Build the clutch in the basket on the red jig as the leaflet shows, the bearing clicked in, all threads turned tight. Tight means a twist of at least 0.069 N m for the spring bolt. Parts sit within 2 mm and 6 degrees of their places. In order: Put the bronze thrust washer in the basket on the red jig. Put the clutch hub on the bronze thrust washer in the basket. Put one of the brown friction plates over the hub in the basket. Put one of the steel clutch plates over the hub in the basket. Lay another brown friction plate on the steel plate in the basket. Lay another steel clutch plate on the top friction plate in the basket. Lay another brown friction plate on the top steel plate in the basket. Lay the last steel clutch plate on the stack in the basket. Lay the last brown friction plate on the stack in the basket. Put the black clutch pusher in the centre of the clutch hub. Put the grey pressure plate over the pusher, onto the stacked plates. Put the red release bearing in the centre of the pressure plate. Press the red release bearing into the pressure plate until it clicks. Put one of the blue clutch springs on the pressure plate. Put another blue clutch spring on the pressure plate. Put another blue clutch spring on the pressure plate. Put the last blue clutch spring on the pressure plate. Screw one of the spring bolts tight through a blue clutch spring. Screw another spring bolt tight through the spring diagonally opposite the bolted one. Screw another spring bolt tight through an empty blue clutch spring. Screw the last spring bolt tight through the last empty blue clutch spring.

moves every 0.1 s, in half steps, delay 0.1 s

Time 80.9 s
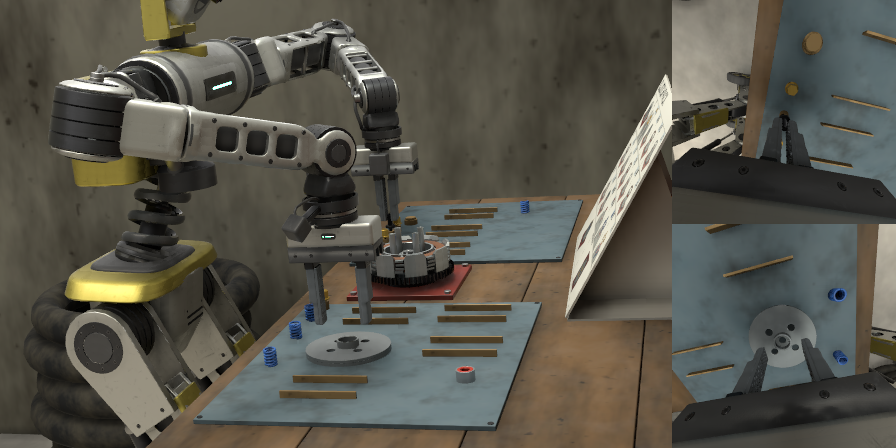C513 R489608587500600500404500529048e426534557 L511610732500600500596500471008e493536799

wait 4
L500480500
L500456500
L500440494
L501436482
L502450449
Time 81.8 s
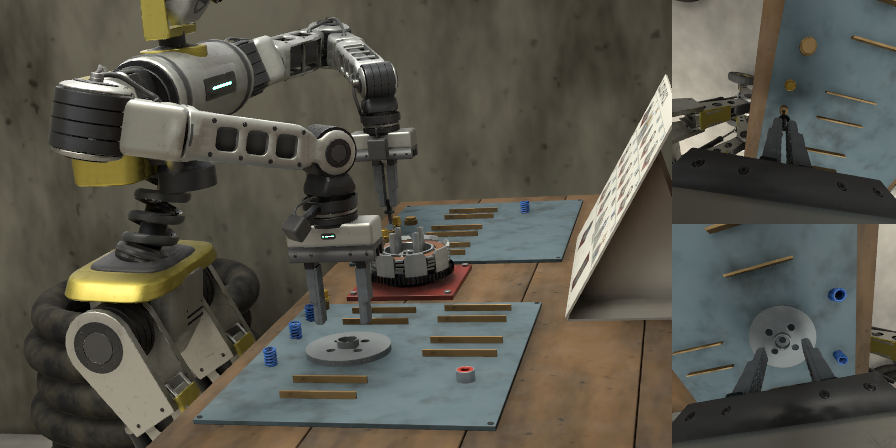C513 R489608587501600500404500529048e426534557 L511599731500600500596500471008e492533799

L504468415e582452429
L505478399e589448408
L505482397e579454398
L505482394e568464393
L505482394e555470392
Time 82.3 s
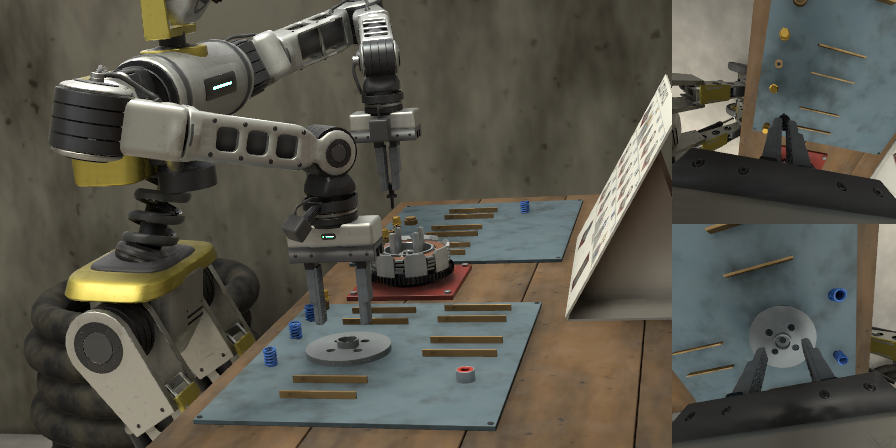C513 R489608587500600500404500529048e426534557 L513591707500600500596500471008e514521774

L505482394
L504482395
L504482395
L505482397
L505486399
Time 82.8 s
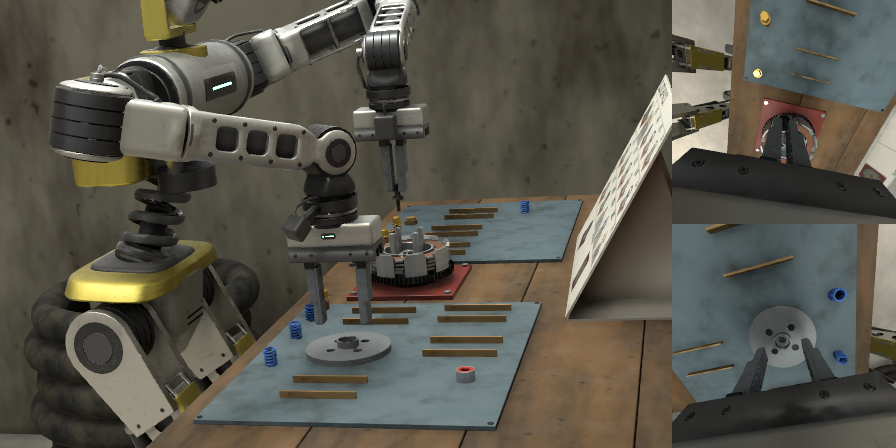C513 R489608587500600500404500529048e426534557 L514586677500600500596500471008e523517744

L504494407e501496409
L503520439
L502546472
L503554491
L501544499
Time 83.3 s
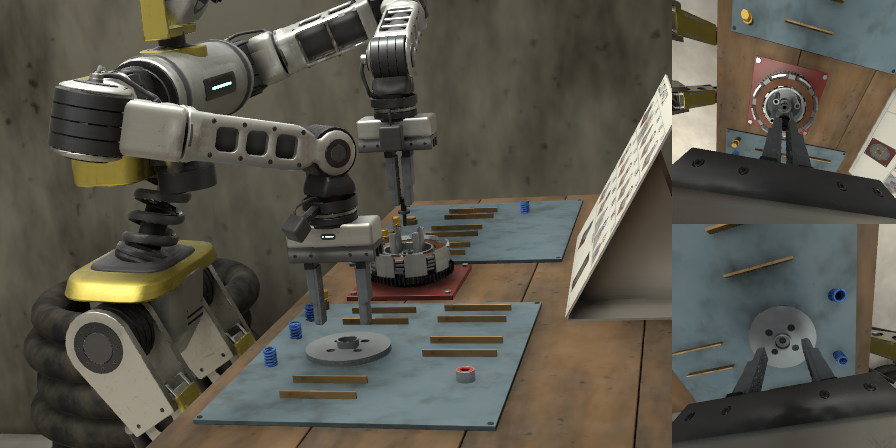C513 R489608587500600500404500529048e426534557 L515591660500600500596500471008e524520729

L500526500
hold
hold
hold
L500500503
L499504501
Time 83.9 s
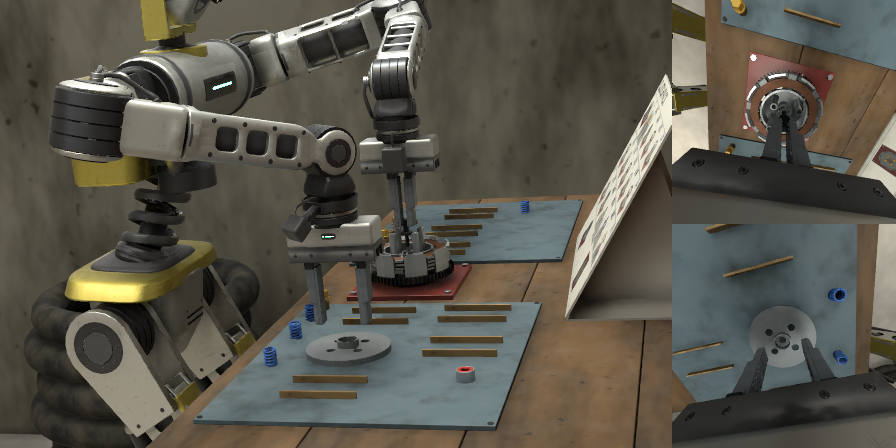C513 R489608587500600500404500529048e426534557 L515596660500600500596500471008e524522729

L500508500
L500510500
L500510500
L500510500
L500510500
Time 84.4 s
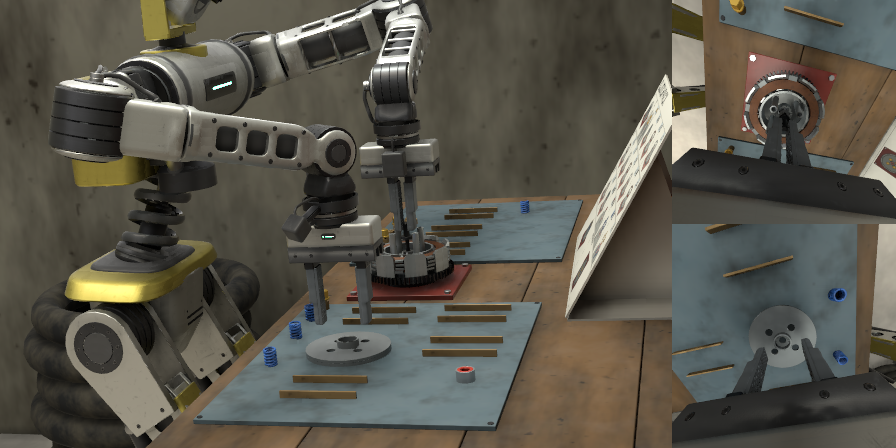C513 R489608587500600500404500529048e426534557 L515598660500600500596500471008e524523729

L500512500
L500512500
L500510500
L500510500
L500510500
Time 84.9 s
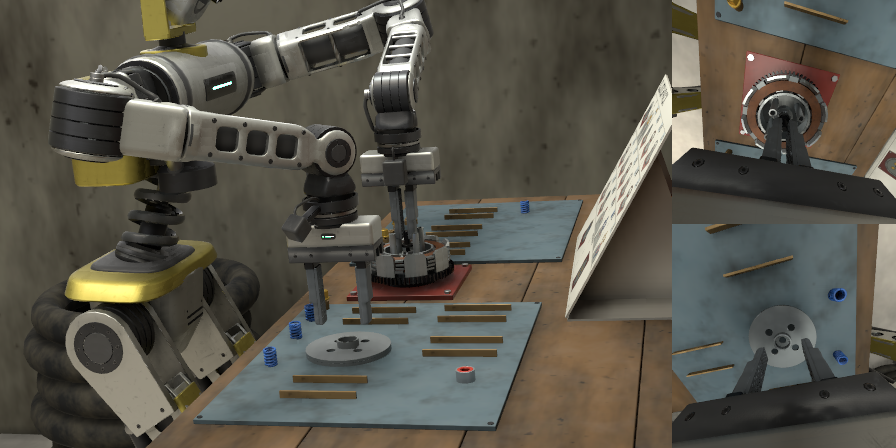C513 R489608587500600500404500529048e426534557 L515601660500600500596500471008e525525728

L500508500
hold
hold
R503512500 L500500500500500500508
R504524499
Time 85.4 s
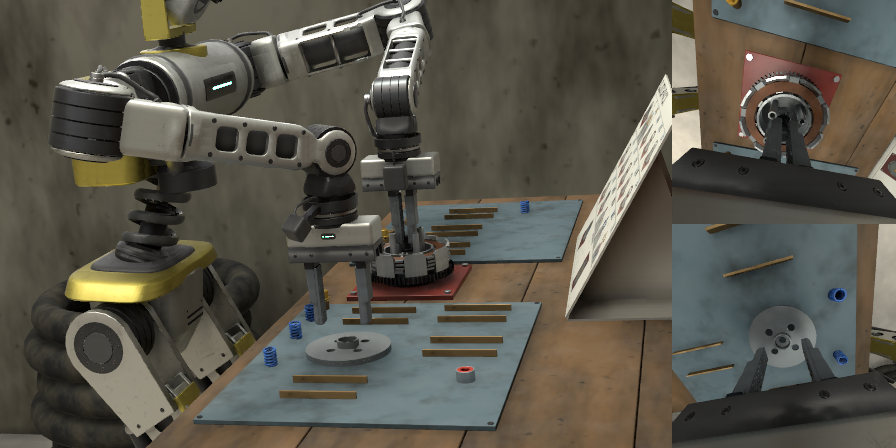C513 R489609587501600500404501529048e427534557 L515603660500600500596500471009e525526728

R503526500
R500524500
R500520500 L500500500
R500516500
R500510500
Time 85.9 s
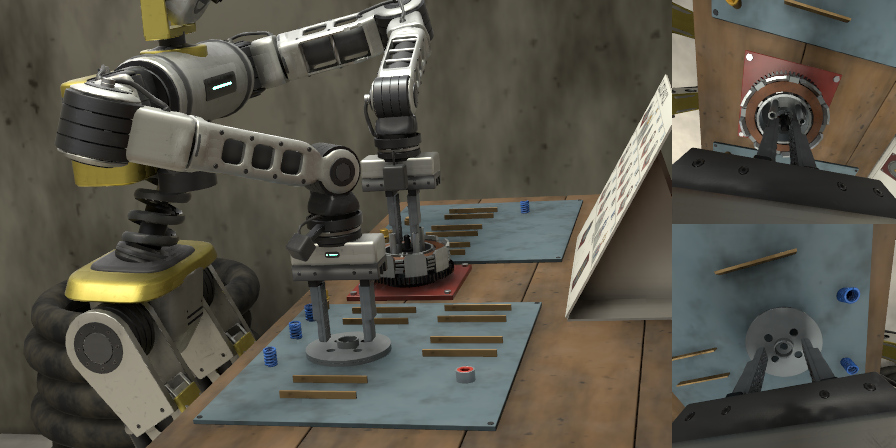C513 R490615587500600500404500529048e429536557 L515603660500600500596500471016e525526728

hold
hold
R500498500500500500470
hold
hold
hold
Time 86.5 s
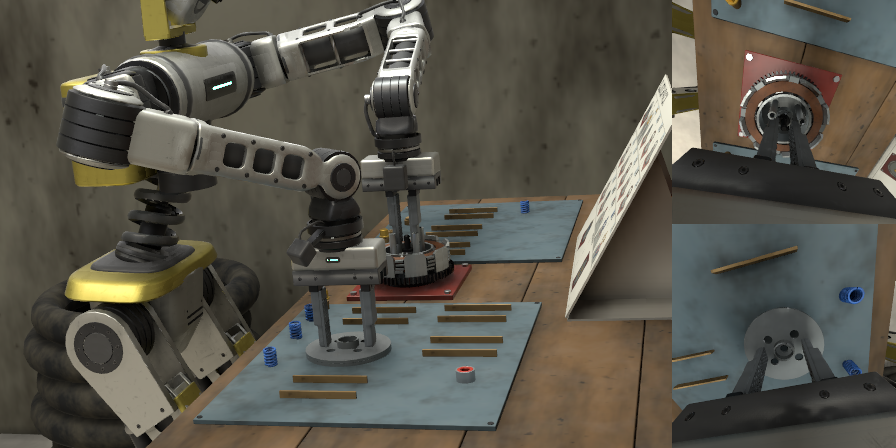C513 R490616587500600500404500529048e429536557 L515603660500600500596500471016e525526728

hold
hold
hold
hold
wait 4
R500482500 L500480500
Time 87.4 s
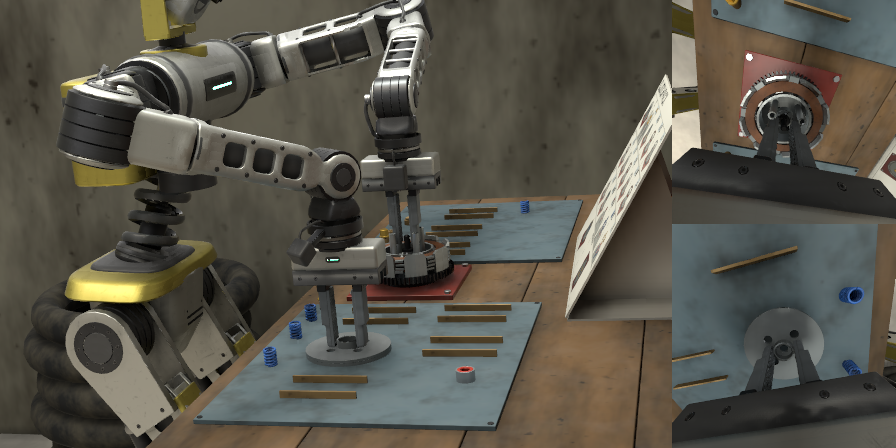C513 R490616587500600500404500529027e429536557 L515603660500600500596500471016e525526728

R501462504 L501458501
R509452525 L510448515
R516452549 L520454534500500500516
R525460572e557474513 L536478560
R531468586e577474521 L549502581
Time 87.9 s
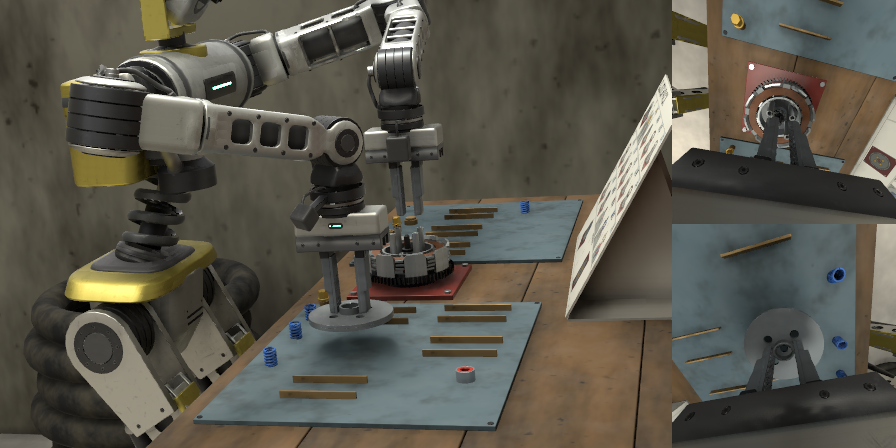C513 R493605597500600500404500529027e435531558 L519592667500600500596500471016e524521738

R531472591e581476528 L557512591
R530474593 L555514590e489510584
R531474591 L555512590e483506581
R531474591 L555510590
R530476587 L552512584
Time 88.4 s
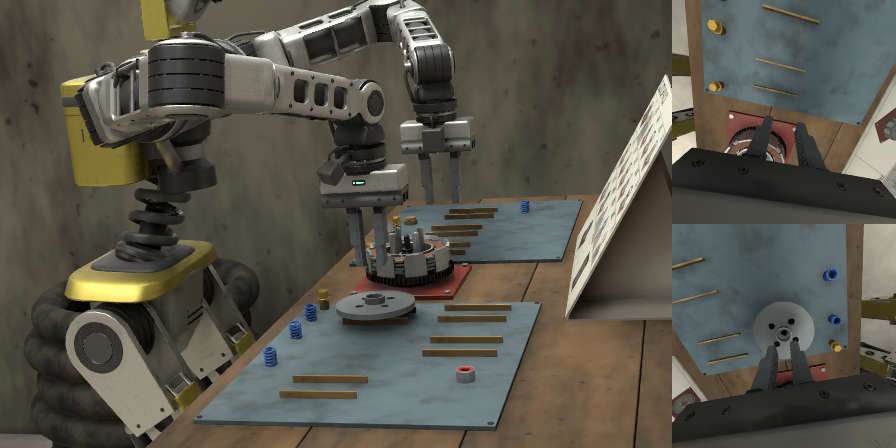C513 R502597622500600500404500529018e457525568 L535595692500600499596500471032e521523761

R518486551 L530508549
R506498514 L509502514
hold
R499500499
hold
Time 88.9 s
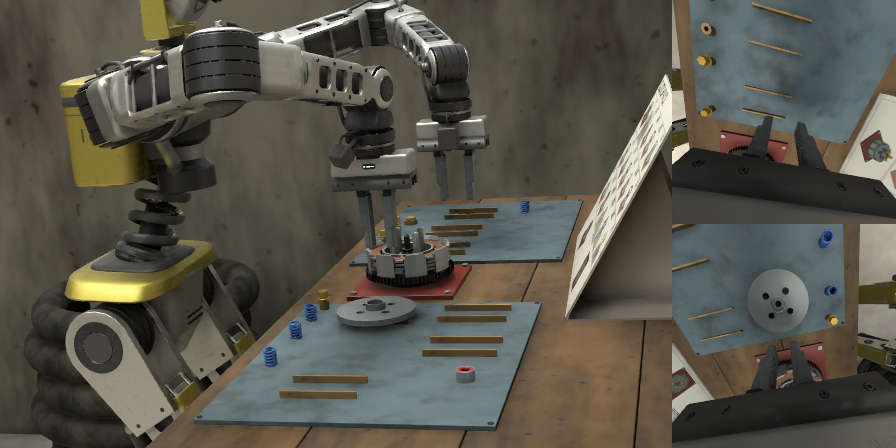C513 R504595629500600500404500529018e462524572 L539596699500600500596500471032e519525766

hold
R496510485500500500530 L504488507
R490520470500498500500 L512478520
R484532454 L526488542
R482540444499496501500 L542506566
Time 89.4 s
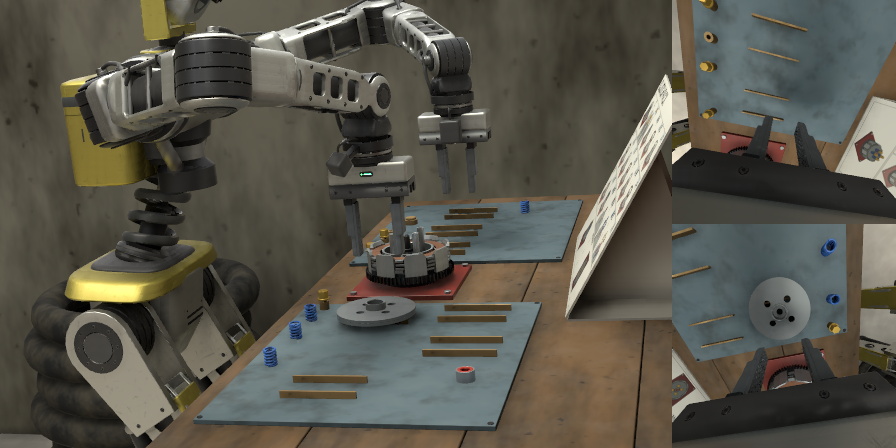C513 R502599623501600500404500528048e458526568 L542593704500600500596500471032e517524770

R487538456 L548516580
R494532477 L549516581
R497518492 L549516581
R500504497500500500500 L552516581e481506529
R500500500 L552516581
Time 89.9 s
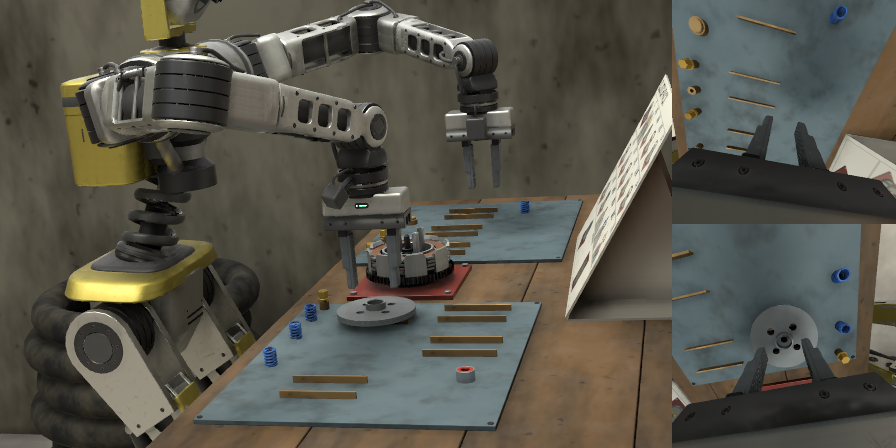C513 R500606617500600500404500527048e454530566 L556598726500600500596500471032e511528781

L551516580
L549518581
L549516581
L548516577
L545518571
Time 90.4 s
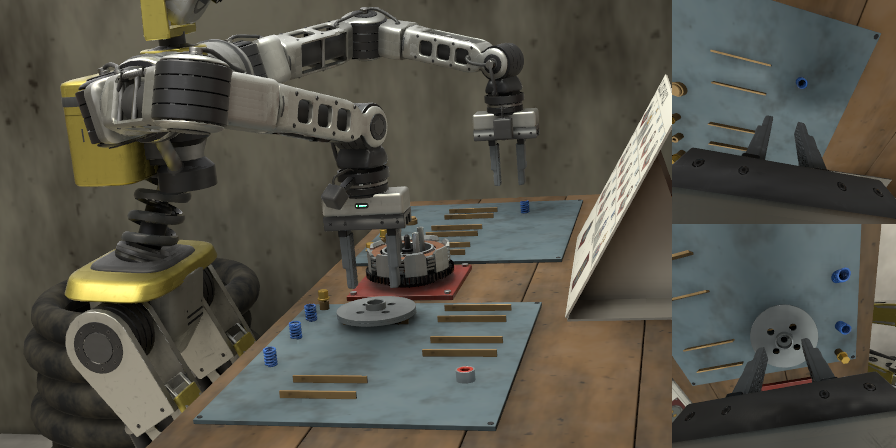C513 R500606617500600500404500527048e454530566 L569602748500600499596500471032e509532784

L532522550
L516524527
L506514508
hold
hold
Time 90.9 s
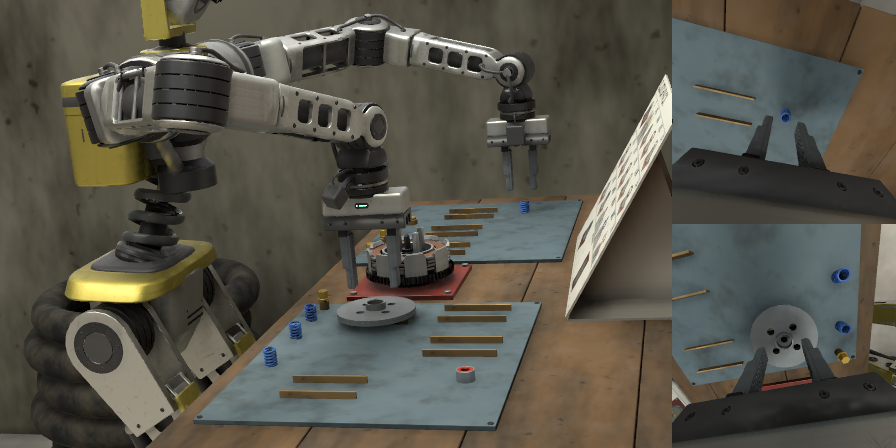C513 R500606617500600500404500527048e454530566 L574607756500600500596500471032e510535784

hold
L500500500
R500506500
R500518500500502500500
R500526500
R500526500
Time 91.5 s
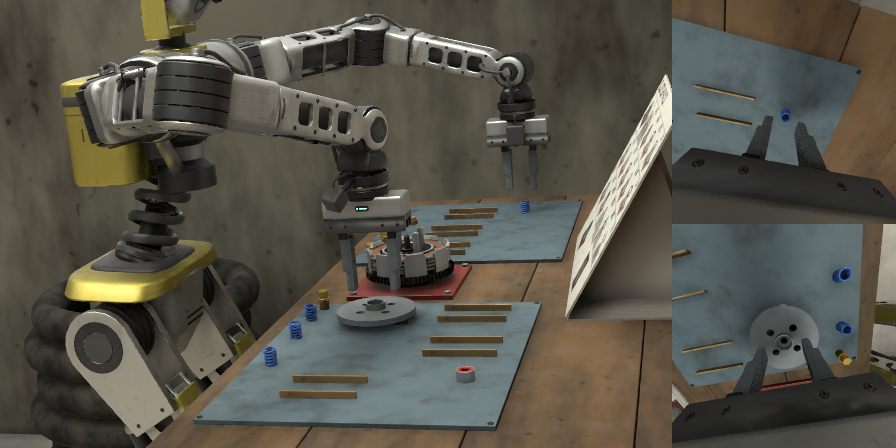C513 R500609617500600500404500527048e454532566 L574607756500600500596500471032e510534784

R500522500
R500518500
R500512500
hold
hold
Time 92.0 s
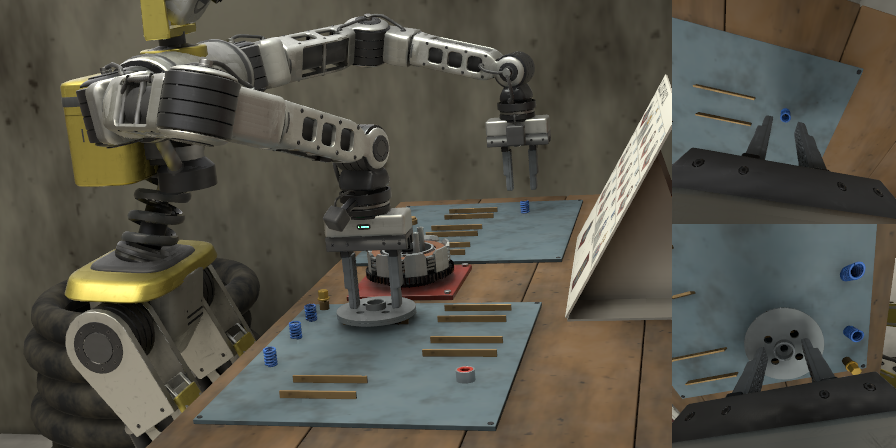C513 R500614616500600500404500528048e455534566 L574607756500600500596500471032e510534784

R500500500500500500470
hold
hold
hold
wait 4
R500480500
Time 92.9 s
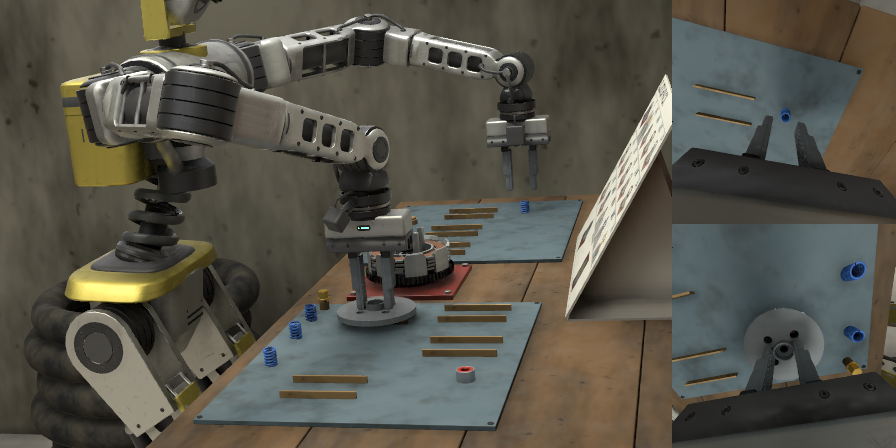C513 R500614616500600500404500528027e455534566 L574607756500600500596500471032e510534784

R500460500e493476499
R500444506e494470500 L500500500
R503436514e499472501
R515444539e526472519
R524456568e553476537
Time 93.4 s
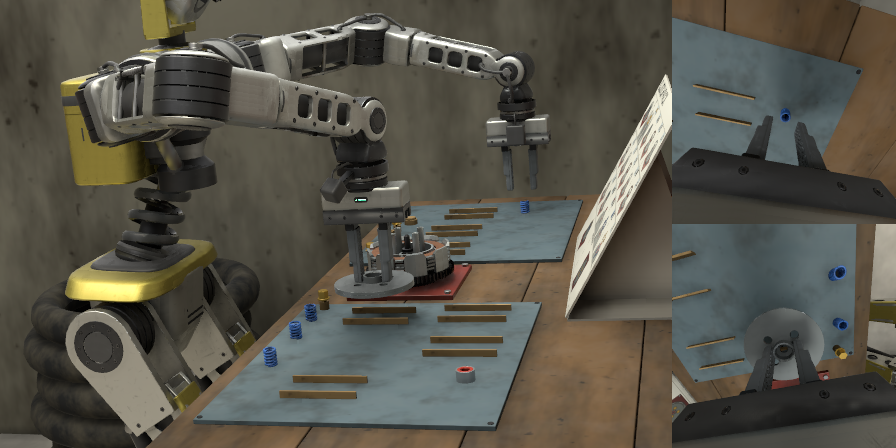C513 R501601619500600500404500528027e456527567 L574607756500600500596500471032e510534784

R528464583e566474553
R531468589
R530468590501502499500
R530468590
R531468589
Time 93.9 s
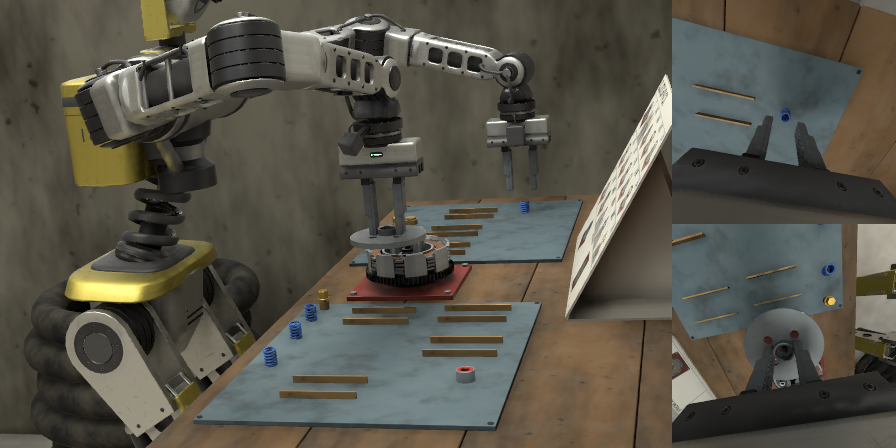C513 R509591642500600500404500528027e474521584 L574607756500600500596500471032e510534784

R530474584
R522498566
R513526544
R506538520
R501538504
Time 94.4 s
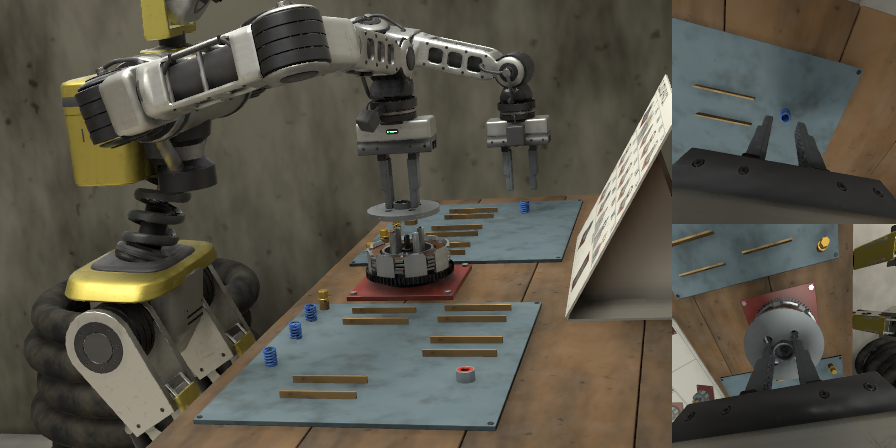C513 R515591660500600500404500528027e483523597 L574607756500600500596500471032e510534784

R501522499
hold
hold
hold
R499500499
R497504500
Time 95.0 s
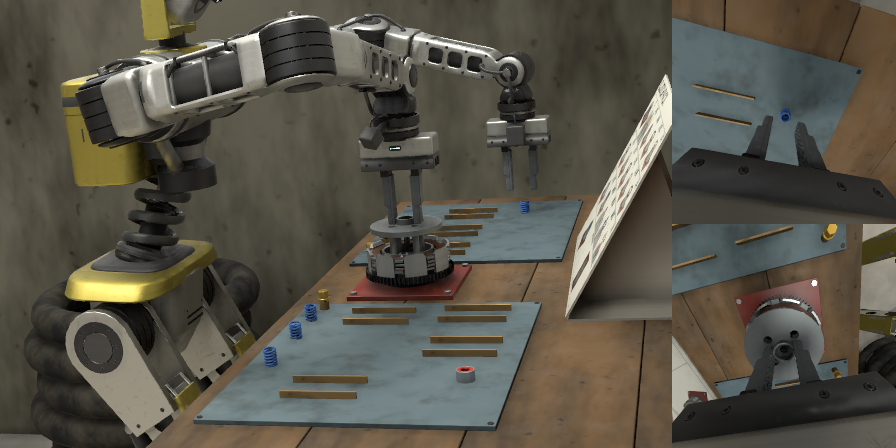C513 R515595660500600500404500528027e484524597 L574607756500600500596500471032e510534784

R499508501
R500510500
R500510500
R500510500
R500510500
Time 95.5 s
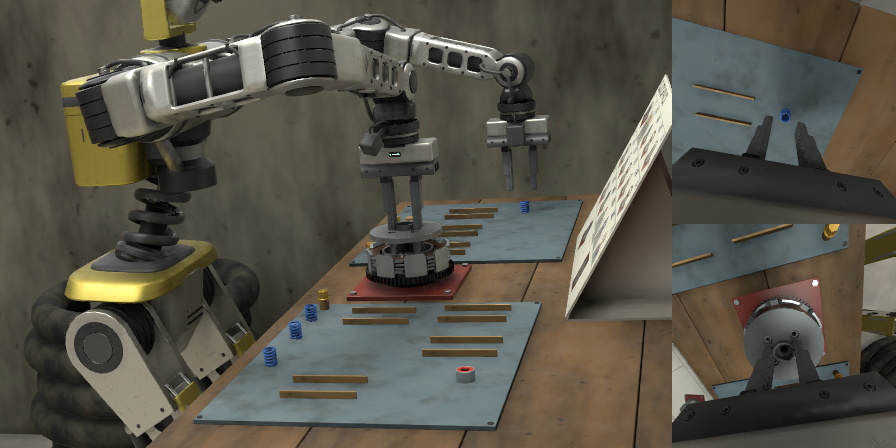C513 R514598660500600500404500528027e484526597 L574607756500600500596500471032e510534784

R500510500e501498504
R500510500
R500510500
R500510500
R500510500
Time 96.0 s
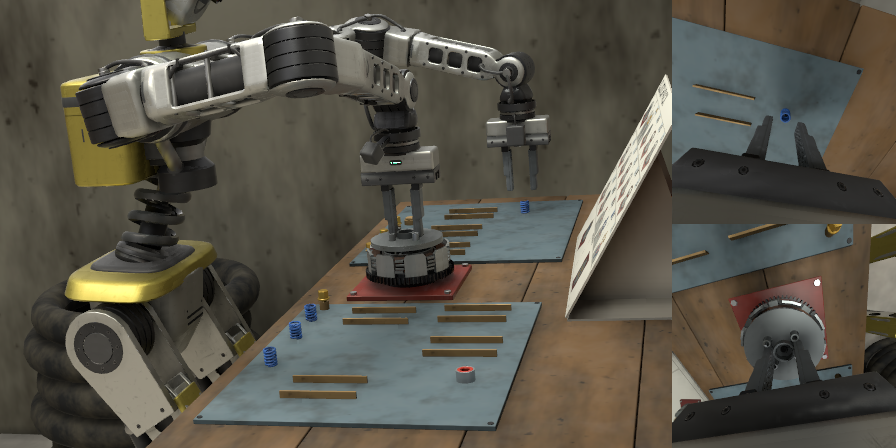C513 R515601660500600500404500528027e484526598 L574607756500600500596500471032e510535784

R500510500
R500510500
R500508500
hold
hold
